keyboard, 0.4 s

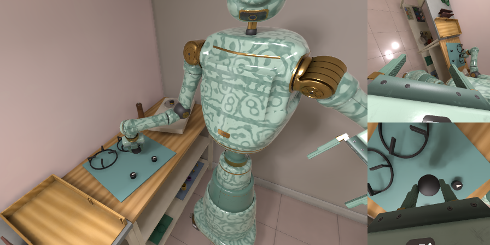R -316 744 791, -9 96 26, 96 1 28, 53. L 322 379 280, -74 67 -1, -39 -41 82, 110. Base. Camera 842, -3 58 81, 100 6 0

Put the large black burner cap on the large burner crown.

R> d33 r16 w79 q4 x10
